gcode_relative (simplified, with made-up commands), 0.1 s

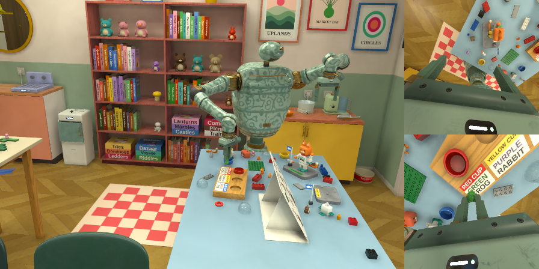R 469 -380 884, -1 -1 -100, 54 -84 0, 18. L 482 184 1202, 0 0 -100, 0 -100 0, 110. Base. Camera 2045 -924 1590, -92 23 -33, 24 97 2

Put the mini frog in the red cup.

T1 G91 G1 X11.3 Y12.7 Z-0.3 A0.2 B0.0 C7.8 S12.2
